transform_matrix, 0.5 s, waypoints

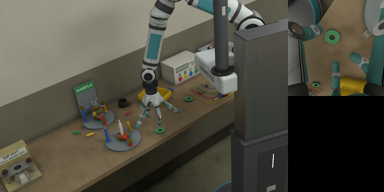R 211 427 97, 0 0 -100, 99 10 0, 70, tips 0 -51 147, 108 -35 133, 22 31 140, -23 32 142, -113 -36 129. Base. Camera -1180 730 1078, 84 -16 -51, -27 -95 -14
matrix: -0.103 0.995 0.000 0.211 0.995 0.103 0.001 0.427 0.001 0.000 -1.000 0.097; gripper: 0.070; thumb: 0.000 -0.051 0.147; index: 0.108 -0.035 0.133; middle: 0.022 0.031 0.140; ring: -0.023 0.032 0.142; little: -0.113 -0.036 0.129
base: 0.000 0.000 0.000

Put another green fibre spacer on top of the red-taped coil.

matrix: -0.310 0.951 -0.002 0.217 0.951 0.310 -0.001 0.410 -0.001 -0.003 -1.000 0.065; gripper: 0.060; thumb: 0.000 -0.043 0.145; index: 0.113 -0.037 0.129; middle: 0.021 0.029 0.137; ring: -0.021 0.029 0.137; little: -0.112 -0.036 0.129
